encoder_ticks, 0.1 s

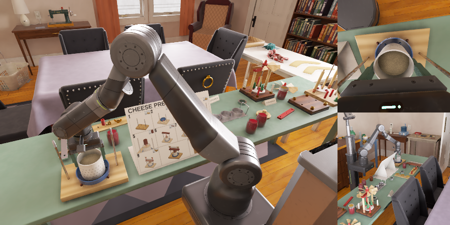R joints -57 49 79 0 53 59, 416 422 104, 0 0 -100, 4 100 0, 95. Torso joints 466. Base. Camera -232 375 731, 75 -35 -56, -42 -91 1
1404,2603,2943,2048,2646,2721,95,466,0,0,2048

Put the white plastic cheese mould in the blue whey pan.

1406,2603,2942,2054,2645,2716,108,466,0,0,2048
